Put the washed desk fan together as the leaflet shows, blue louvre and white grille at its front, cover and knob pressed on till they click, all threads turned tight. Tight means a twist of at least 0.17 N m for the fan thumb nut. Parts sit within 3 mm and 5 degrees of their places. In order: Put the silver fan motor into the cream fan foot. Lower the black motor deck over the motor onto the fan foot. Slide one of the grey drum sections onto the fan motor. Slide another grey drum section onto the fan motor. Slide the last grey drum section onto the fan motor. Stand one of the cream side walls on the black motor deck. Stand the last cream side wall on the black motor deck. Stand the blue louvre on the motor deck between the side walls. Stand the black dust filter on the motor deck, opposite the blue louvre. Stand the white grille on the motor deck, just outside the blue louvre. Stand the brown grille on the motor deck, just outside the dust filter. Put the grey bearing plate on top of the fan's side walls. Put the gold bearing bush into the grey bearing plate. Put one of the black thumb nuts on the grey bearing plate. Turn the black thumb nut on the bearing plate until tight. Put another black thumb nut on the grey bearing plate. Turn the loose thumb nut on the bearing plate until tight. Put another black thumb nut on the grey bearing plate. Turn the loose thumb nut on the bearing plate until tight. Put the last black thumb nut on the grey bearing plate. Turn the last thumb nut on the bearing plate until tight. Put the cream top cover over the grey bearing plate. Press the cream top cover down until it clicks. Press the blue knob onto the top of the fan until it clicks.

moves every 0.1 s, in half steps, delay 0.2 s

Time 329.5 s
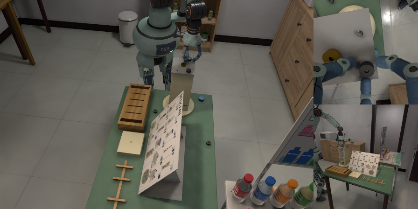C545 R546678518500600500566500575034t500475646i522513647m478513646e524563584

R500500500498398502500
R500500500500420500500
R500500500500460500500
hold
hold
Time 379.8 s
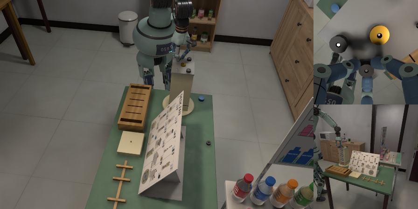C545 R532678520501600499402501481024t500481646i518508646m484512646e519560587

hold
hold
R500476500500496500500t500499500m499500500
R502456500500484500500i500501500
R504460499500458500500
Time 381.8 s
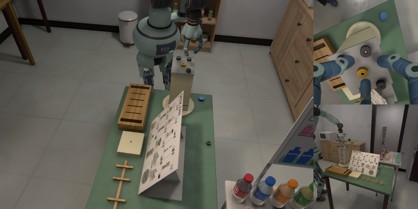C545 R546666516501600500557500418040t500472647i524514647m476514646e523561588

R575534475500420500500
R571548474498420500500
R566564472498420498500
R562576471498420498500
R558588470498420500500
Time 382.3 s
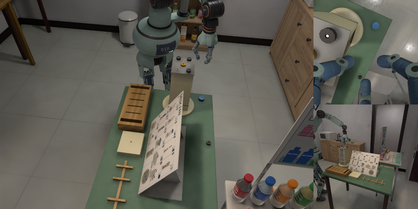C545 R567676509501600501599500488040t500472647i524514647m476514646e535571575

R552594471498420500500
R544594470498420498500
R537596469498420498500
R529596471498422498500
R525598471498420498500
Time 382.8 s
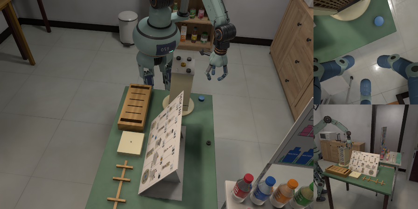C545 R581700501500600501579499561040t500472647i524514647m476514646e546590561

R521598470498420498500
R519596470496422501500
R514578475496438501500
R509556484498456498500
R503528491498476498500
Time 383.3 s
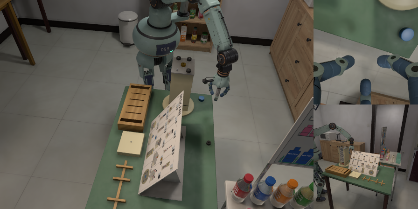C545 R588727493499600501518499598040t500472647i524514647m476514646e553612552

R499508496
hold
R500500500
R500500500500500500500 B501500499
B508501493
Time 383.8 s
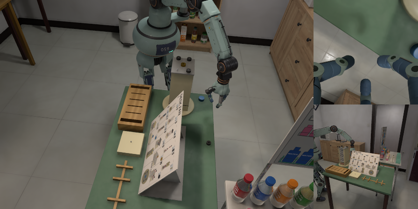C545 R589732491500600500502500600040t500472647i524514647m476514646e554615550

B522502482
B536503470
B548503461
B556504455
B557504454
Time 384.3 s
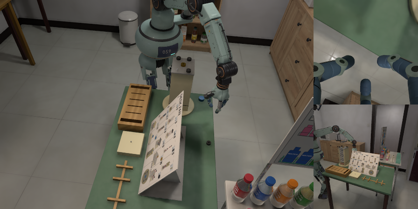C545 R585731477500600499509501600040t500472647i524514647m476514646e554615541

B553503456
B545503462
B533502473
B518501485
hold
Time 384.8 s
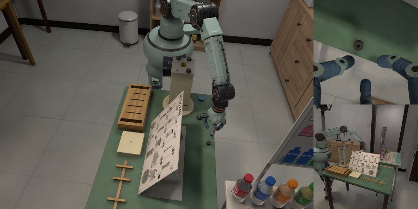C545 R573732439500600500525500597040t500472647i524514647m476514646e553615505

hold
hold
hold
hold
hold
